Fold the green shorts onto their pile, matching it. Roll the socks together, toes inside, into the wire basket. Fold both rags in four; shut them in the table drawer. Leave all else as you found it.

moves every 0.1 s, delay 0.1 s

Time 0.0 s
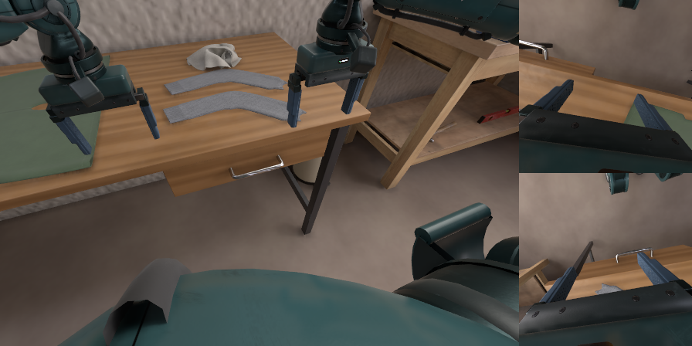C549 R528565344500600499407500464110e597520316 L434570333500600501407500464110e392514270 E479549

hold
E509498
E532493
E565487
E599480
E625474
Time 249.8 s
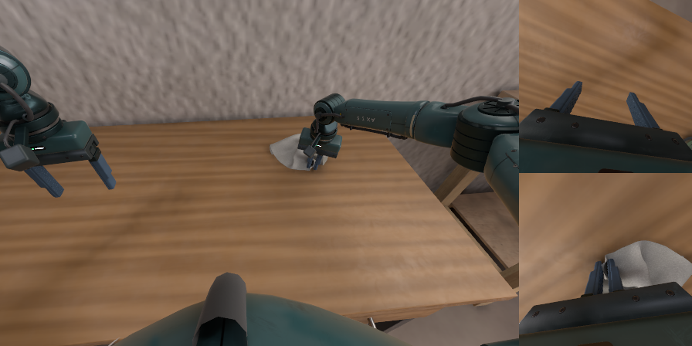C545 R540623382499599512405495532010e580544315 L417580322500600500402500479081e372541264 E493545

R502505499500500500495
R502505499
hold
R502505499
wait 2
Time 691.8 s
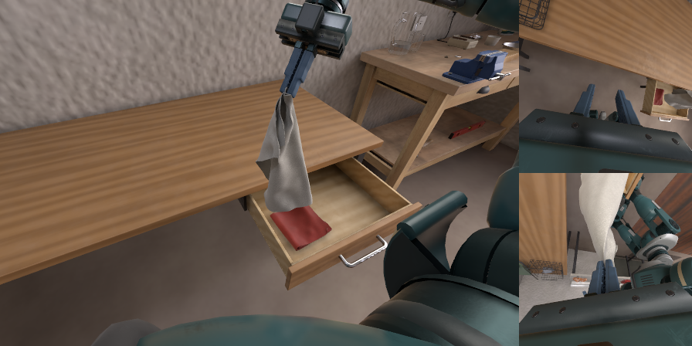C543 R509541346460578453583509444003e587508321 L393545277497585553588477542038e374524180 E471543

R481497494495513506500
R481498494495512506500
R481498494494512506500
R482498493494513506500
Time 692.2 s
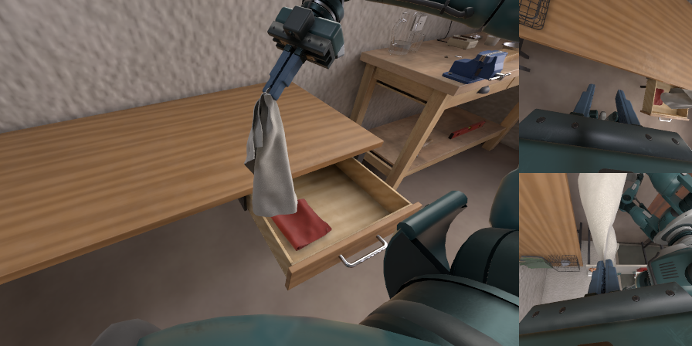C543 R501540343445571456570510429003e590511320 L393545277497585553588477542038e374524180 E471543

R482498494494513506500
R482498494494513506500
R482499495494513506500
R482498494494512506500
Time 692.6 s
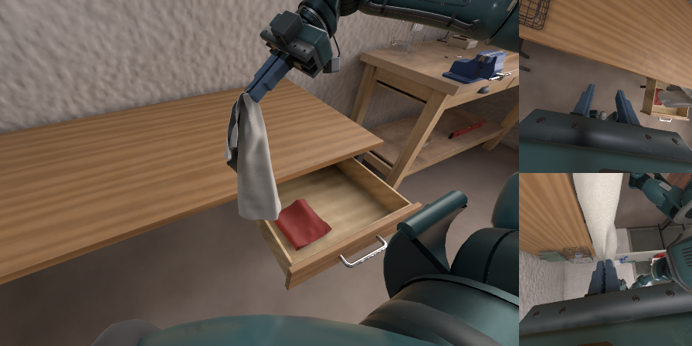C543 R494540341432562461555508417003e593513319 L393545277496585553588477542038e374524180 E471543

R482498494494512506500
R482498494494513506500
R482499495495513506500
R483498495495512505500
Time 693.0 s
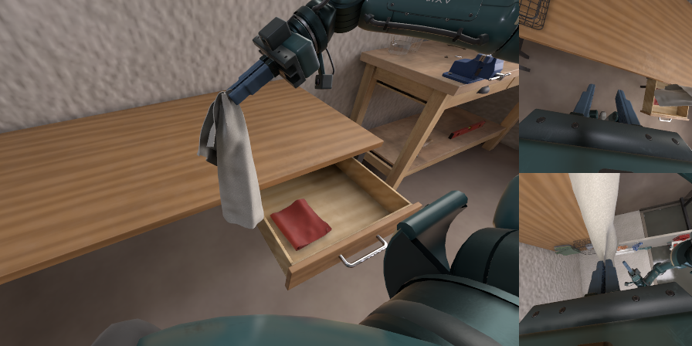C543 R486539338420553470538505408003e596515317 L393545277497585553588477542038e374524180 E471543

R486498496495510504500
R490499497496507504500
R495500499498504502500
R499500500
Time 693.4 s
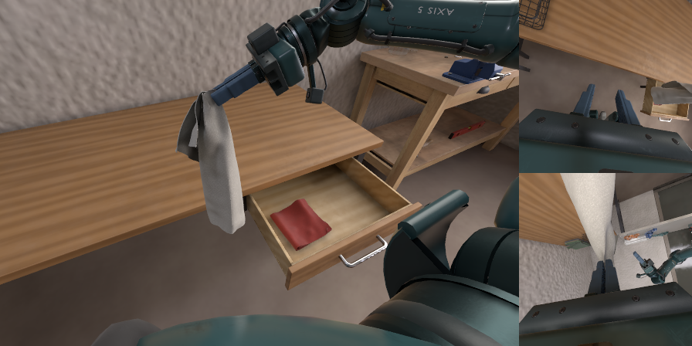C543 R480538336414546479524500403003e597516317 L393545277497585553588477542038e374524180 E471543

hold
hold
hold
hold
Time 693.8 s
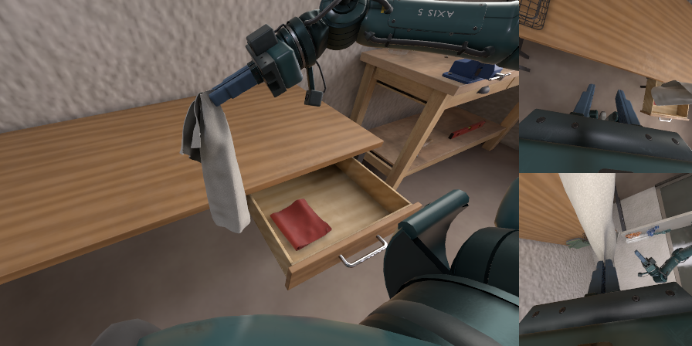C543 R480538336413545480522500403003e597516317 L393545277496585553588477542038e374524180 E471543

hold
hold
hold
hold
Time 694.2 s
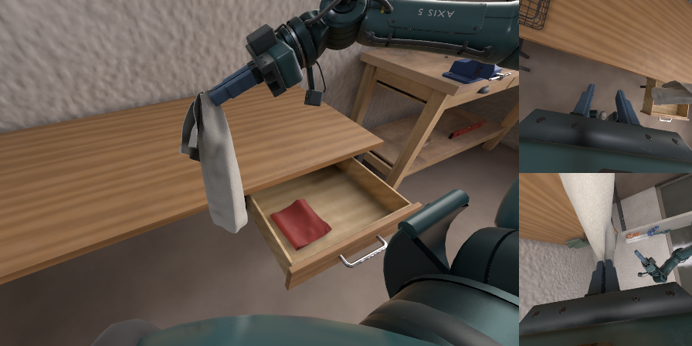C543 R480538336413545480522500403003e597516317 L393545277496585553588477542038e374524180 E471543

hold
hold
hold
hold
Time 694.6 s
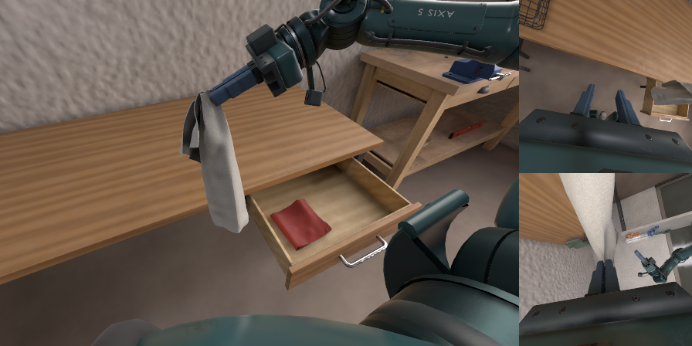C543 R480538336413545480523500403003e597516317 L393545277496585553588477542038e374524180 E471543

hold
hold
hold
hold
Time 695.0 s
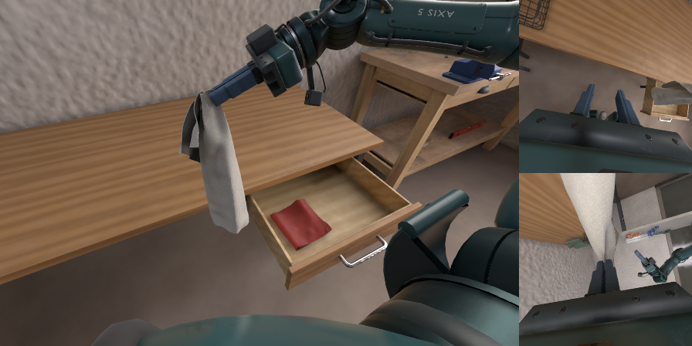C543 R480538336413545480523500403003e597516317 L393545277496585553588477542038e374524180 E471543

hold
hold
hold
hold
